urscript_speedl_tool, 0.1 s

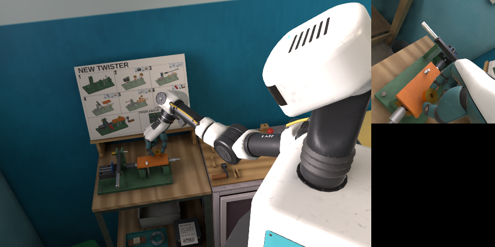R -165 797 917, 0 100 -1, -92 0 -39, 13, tips 15 28 124, 15 68 125, 7 44 65, -10 43 57, -21 41 52. Base. Camera 911, -4 59 81, 100 7 0

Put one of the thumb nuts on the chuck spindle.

speedl(in_tool([0.000, 0.000, 0.000, 0.00, 0.00, 0.00]), a=5)
rq_move(204)
set_thumb([0.000, 0.000, 0.000])
set_index([0.000, 0.000, 0.000])
set_middle([0.000, 0.000, 0.000])
set_ring([0.000, 0.000, 0.000])
set_little([0.000, 0.000, 0.000])
set_base([0.000, 0.000, 0.00])
